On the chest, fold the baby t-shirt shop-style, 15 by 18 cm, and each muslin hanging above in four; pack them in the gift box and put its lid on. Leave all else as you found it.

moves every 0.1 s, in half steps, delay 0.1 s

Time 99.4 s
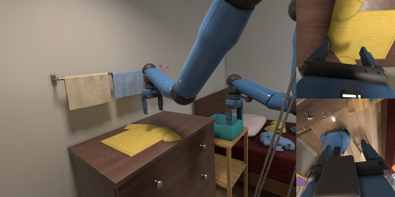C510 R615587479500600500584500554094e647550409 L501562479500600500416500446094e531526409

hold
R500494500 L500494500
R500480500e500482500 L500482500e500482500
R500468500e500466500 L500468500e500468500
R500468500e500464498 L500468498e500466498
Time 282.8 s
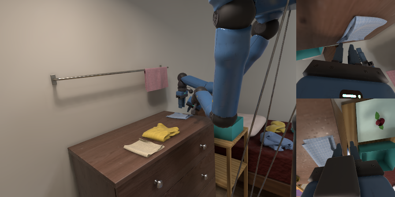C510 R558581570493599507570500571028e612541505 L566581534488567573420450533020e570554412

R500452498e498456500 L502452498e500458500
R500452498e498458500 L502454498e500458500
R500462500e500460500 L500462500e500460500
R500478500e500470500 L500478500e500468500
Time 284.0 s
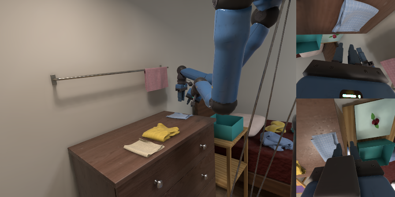C510 R558569570492599507570500571028e612528505 L566569534488567573420450533020e570541412

B482523501
B484521501
B491512500
hold
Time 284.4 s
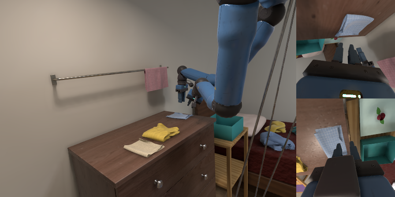C510 R556568558492599507570500571028e610528494 L565568523488567573420450533020e569541401

hold
hold
hold
hold
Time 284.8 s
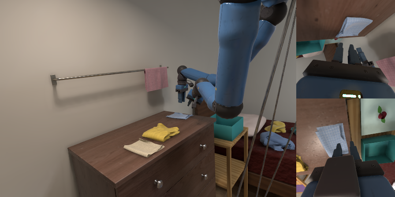C510 R556569558493599507570500571028e610528493 L565569523488567573420450533020e569541400

hold
hold
hold
hold
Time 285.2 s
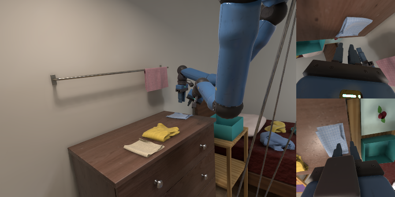C510 R556568557493599508570500571028e610528493 L564568521488567573420450533020e569541400

R502498508500506502504 L494496506498500502504
R500488504502510504508 L486488499496500504508
R500478498504514508500 L478478493494498506500
R500470494504520510512 L471470489494498508512
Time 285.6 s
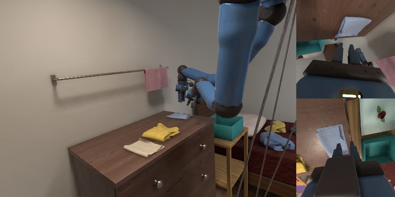C510 R556567558491599508573501568028e611528493 L563567522487568572421449534020e568541400

R500466496504524510500 L467464490494498510500
R498464502507524512500 L466464494492498510504
R500462504507526514500 L464462498493498512500
R500460506505528516500 L462460498491498512504
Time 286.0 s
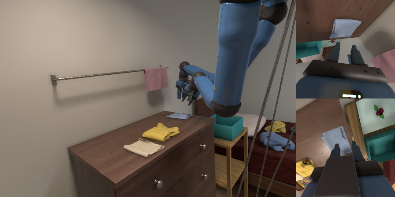C510 R556560557485598515583504555040e612530491 L556560520481570569424445535036e568540403

R498458504503528516500 L462456498491498512500
R498456502503528516500 L460456496493498512500
R498456500505528516500 L462454496493498512500
R498456500503526516500 L466456498492498510500
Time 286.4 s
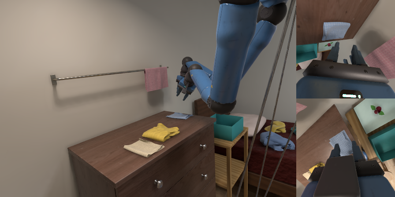C510 R556551559477595522592514536040e614531490 L547551520473572564429440538040e566538408

R498456500503524516500 L466454502492498510500
R498454502503526518500 L466454502493500512500
R498452502503526520500 L468450504495500512500
R496448502503526520500 L466448504495498512500
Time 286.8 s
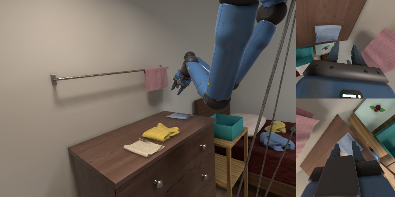C510 R555541559470591529595526518040e614531489 L540541519467573559434437541040e565536414

R494446500501526522500 L464444502493498512500
R494442500501526524500 L464442504493498512500
R494442502501526524500 L466442506493498512500
R492442502501524524500 L468442506493498512500
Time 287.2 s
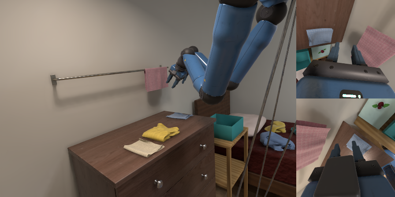C510 R554529559462585537591542499040e614531490 L532529520459573555440433544040e563531422

R492442502499522524500 L466442508494500510500
R492444502497522522500 L466444508494500510500
R492448504497522520500 L468448508494500510500
R492452504497520518500 L470450509496500508500
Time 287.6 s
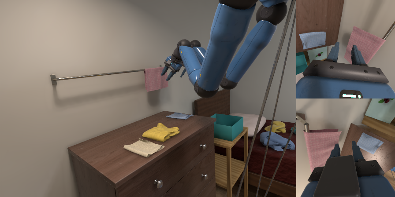C510 R552516560455577544580557482040e613530491 L524516521453572551445431547040e560525431

R492454504495518516500 L471454511
R490458504493516514500 L473460513498500502500
R488462509492514510500 L475464513498500502500
R488466511492514508500 L477464515498500502500
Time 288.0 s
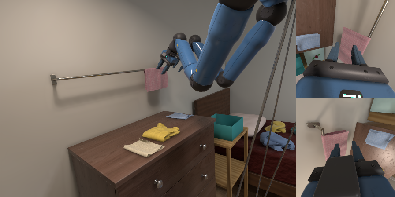C510 R550506561452573548569566469040e609526495 L518506524450571550448430549040e557519438

R487468513490514508500 L477466515
R483468515490512508500 L477466515498502500500
R481470517492510508500 L477470517498502498500
R481474517494510508500 L479474517
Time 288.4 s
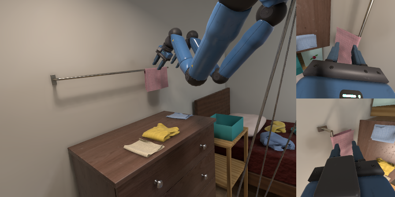C510 R547499564452574547561567458040e605521500 L512498527450572549449430550040e553513443

R481482517496508506500 L479482517498500498500
R481488517496506504500 L481488517
R481494519496506502500 L481494519498500498500
R481500521496504500500 L479500521496500496500
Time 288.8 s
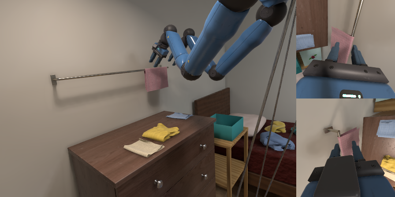C510 R543495567451573547555568451040e601516503 L507494531451573548448432552040e550507447

R479506521496502498500 L477506523496500494500
R479508521494502496500 L477508523496500494500
R479508521494502496500 L479508521496500496500
R481508519494500496500 L481508519496500496500
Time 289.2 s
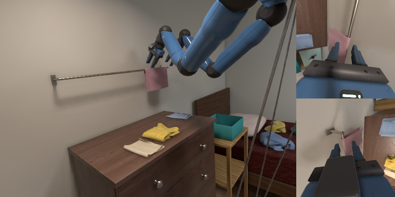C510 R538496572454576546554565447040e599512506 L502495536454577545446436554040e546501450

R487506513496500496500 L487506513
R492502506498500498500 L492502506498502498500
R498500502 L498500504
L500498500500500500500
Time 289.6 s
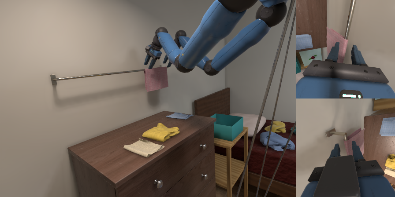C510 R535497576456579543556562444040e597508508 L499497540456579543444439556040e544497452

hold
hold
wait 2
R498500498
R498500496 L500498498
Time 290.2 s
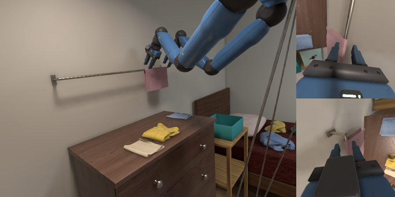C510 R535497576456579543556562445040e597508508 L499497540456579543444439556040e544497452

hold
hold
hold
R500500500500502498500 L498502500
R498502500
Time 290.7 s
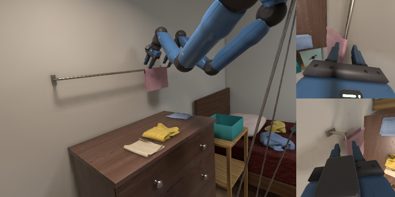C510 R534497575456579543556562445040e597508508 L499497539456579543444439556040e544497452

R496502500 L496504498500500498500
R496504500498500498497 L496506498500500498497
R496506500 L496508500498500498500
R496506500 L496508502
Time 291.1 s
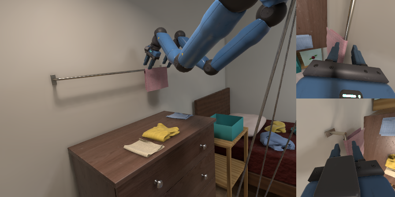C510 R534498575457580543556560444040e596508508 L498498539457579543444439556040e543497452

R496506500500500498500 L496506502500500498500
R496506502498500498497 L498506502500500498497
R496506502 L496508502498500498500
R496508502498500498500 L496508502
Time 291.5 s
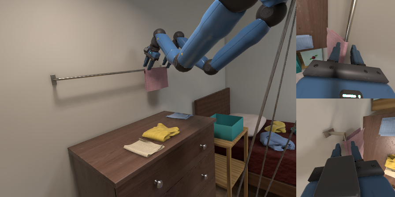C510 R533500576458581542557559443034e595507508 L497500540458580542443440557034e543497452

R496510504 L496508504
R496508504500500498497 L496510504498500498497
R496508504 L494510504
R494508504498500500497 L494508504500500500497
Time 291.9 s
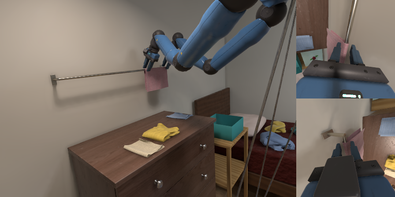C510 R532502577459582541558558442031e595507508 L496502541459581541442442557031e542496452

R496506502 L498506502500500500500
R498504502 L500502502
L500500500
hold
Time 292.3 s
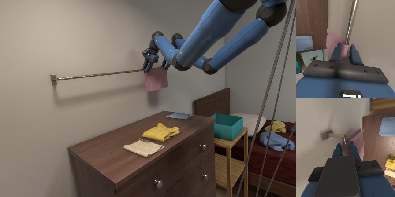C510 R531503578459582540558557442028e595507508 L495504542459582541442442558028e542495452

R502498498500500498497 L500500500500500500497
hold
R500498500500500500497 L500498500500500500497
R500500500
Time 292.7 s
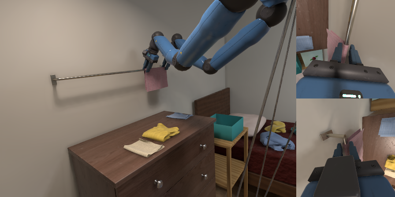C510 R531503578460582540558557442025e595507508 L495504542459582541442442558025e542495452

R500500500500500500497 L502498498500500500497
hold
R500498498500500500497 L500500500500500500497
L500500500
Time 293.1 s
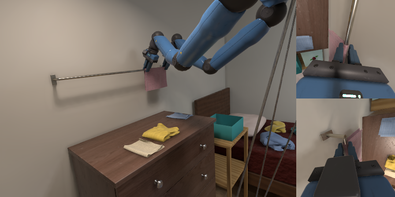C510 R531503578460582540558557442019e595507508 L495503542459582541442442558019e542495452

R500498500500500500497 L500498500500500500497
hold
R498498502500500502497 L498498500500500500497
hold
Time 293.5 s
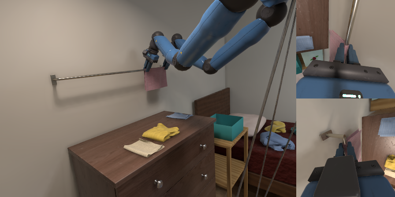C510 R531503577460583540558556442014e595507508 L495504542459582540442443558014e542495452

R500498502502500500500
hold
hold
R500496500 L500496500
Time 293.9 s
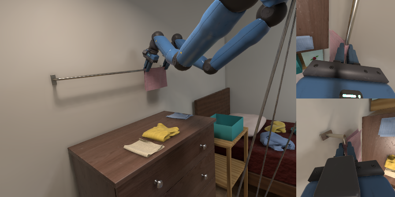C510 R531503577460582540558557442014e595507508 L495504542459582540442443558014e542495452

hold
R500494500 L500494498
R502494498
R502492498 L502492498
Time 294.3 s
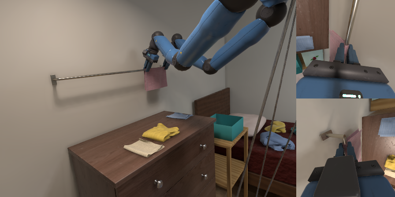C510 R531503577460582540558557442014e595507508 L495503542460582540442443558014e542495452

hold
R502492498 L502492498
hold
R502492498 L502492498
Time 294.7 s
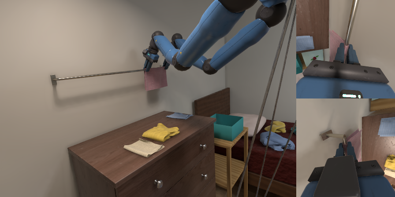C510 R531503577460583540558556442014e595507508 L496503542460582540442443558014e542495452

R502492498 L502490496
R502492498
R502492496 L502492498
R502492496
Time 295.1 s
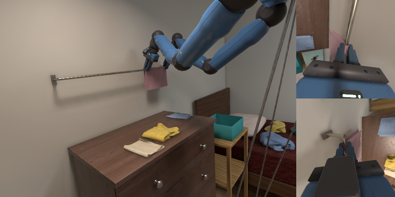C510 R532502577460582540558557442014e595507508 L496503541460582540442443558014e542495452

L502492498
R502492498
R502492496 L502492498
R502492496 L502492496
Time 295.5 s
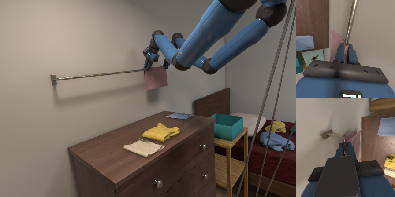C510 R532502577460583540558556442014e595507508 L496502541460582540442443558014e542495453

L502492498
R498498500500500500497 L500500500500500500497
R498502500 L500504500
R500500500 L500502500
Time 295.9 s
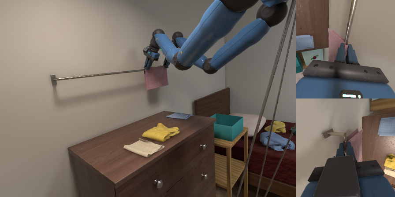C510 R532501576460582541558557442012e595506508 L497501541459582541442443558011e542495453

L502498498
R502498500 L500498498500500500497
hold
R500498500 L496496502
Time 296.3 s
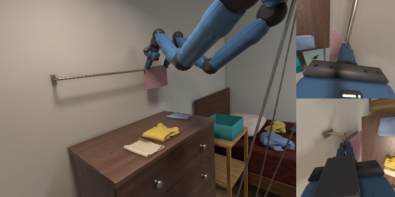C510 R533500576460582541558557442010e595506508 L497500540460582540442443558002e542495453

R498498500
R500496500 L500498500
R502496498 L502496498
hold
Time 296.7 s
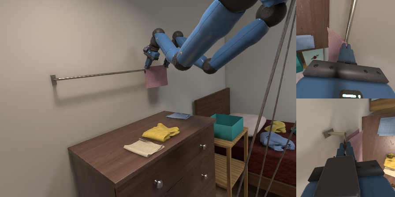C510 R532500576460582541558557442010e595506508 L497500540460582540442443558002e542495453

hold
R502498498 L502498498
hold
hold
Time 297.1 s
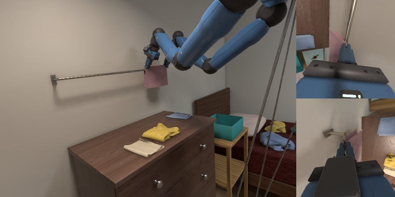C510 R533499576460582541558557442010e595506508 L497499540459582540442443558002e542495453

hold
hold
hold
hold
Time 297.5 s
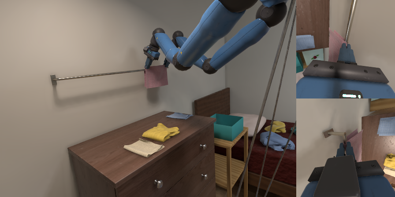C510 R533499576460582541558557442010e595506508 L497499540460582540442443558002e542495453

hold
hold
hold
hold
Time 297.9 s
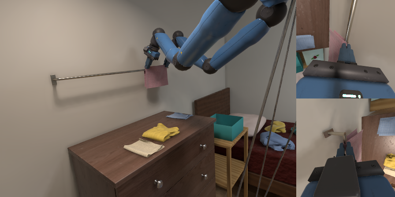C510 R533499576460582541558557442010e595506508 L497499540460582540442443558002e542495453

hold
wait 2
R500498498500500500495
R500498498500500500495
R500500500500500500495
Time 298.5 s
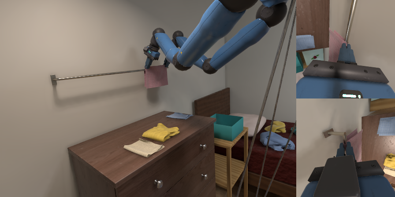C510 R533499576460582540558557442010e595506508 L497499540460582540442443558002e542495453

R502498500
R502494498502500502500 L502494498502500502500
R504490496502500504500 L504488496
R506484494504500504500 L506484494504500504500
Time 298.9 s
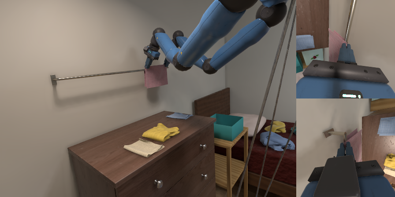C510 R533499575459582541558558442008e595506508 L497499540459581541442442557002e542495453

R508480492506500506500 L508480492506500506500
R508478490506500506500 L510480490506500506500
R510476492506500506500 L510476490506500506500
R510476492506500508500 L510476492506500508500
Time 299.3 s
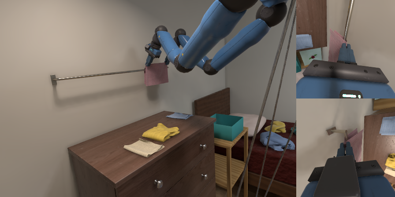C510 R534494574456578544555562445008e595508507 L499495538456578544445437555002e544498452

R510478492506500508500 L510478492506500508500
R510478492508500508500 L510478492508500508500
R510476490508500508500 L508476490508498508500
R510474490508500508500 L510476490508498508500
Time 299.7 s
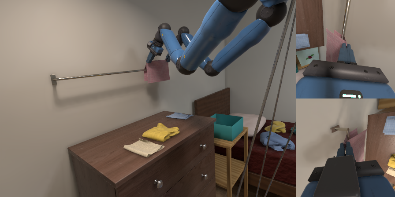C510 R537489572452573549551569449008e597510507 L501489536451573549449431551002e546500451

R510474490508500508500 L512474489508500510500
R512476489508500510500 L512474489508500510500
R511476487510500510500 L511476487508500510500
R511476487510500508500 L511478487508500510500
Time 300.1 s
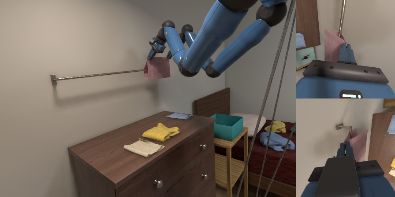C510 R539484570447566553546575453008e598512505 L503484534446566553453425546002e548503450

R511478487508500508500 L511478487508500508500
R511480487508500508500 L511480487508500508500
R513484487506500508500 L513484487508500508500
R513486485506500506500 L513488485506500506500
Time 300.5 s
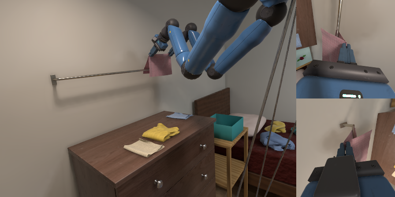C510 R541479567443559558542581459008e600514504 L506480531443559557458419541002e551506448

R513488485506500506500 L513488485504500506500
R515490483504500506500 L515490485504500506500
R517490483504500506500 L517490483506500506500
R517492483504500504500 L517490481506500504500
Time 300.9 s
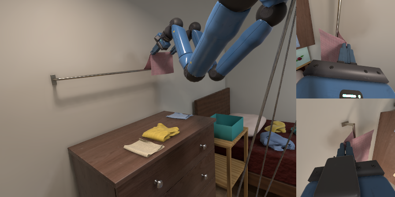C510 R545477564441554560538584462008e602517502 L509477528440554559462416538002e553509446

R517492483504500504500 L517492481504500504500
R515492483504500504500 L515494483502500504500
R515494483504500502500 L515494483502500504500
R515496483502500502500 L517496485
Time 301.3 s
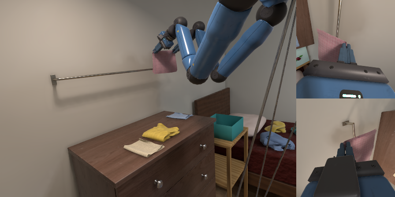C510 R549475560439550561535587464008e604520501 L513475524439550561465413535002e556512444

R515498483 L515498485502500502500
R515500485 L513500485
R513504485 L513504485
R511510483 L513510483
